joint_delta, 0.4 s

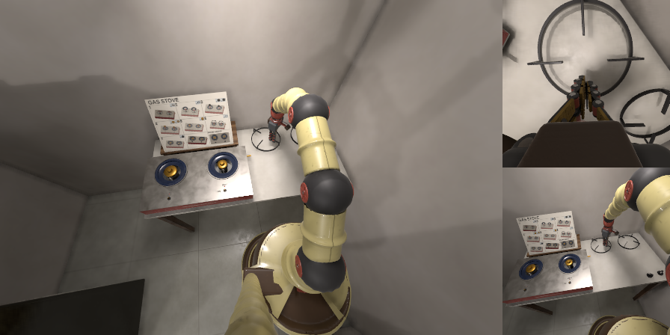R joints -5 45 27 62 0 46 -50, 749 67 71, 0 0 -100, 83 -56 0, 3. Torso joints 243. Base. Camera 50 194 956, 48 1 -88, 3 -100 0

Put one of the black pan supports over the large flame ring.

R461350528623502499537497 B500500500
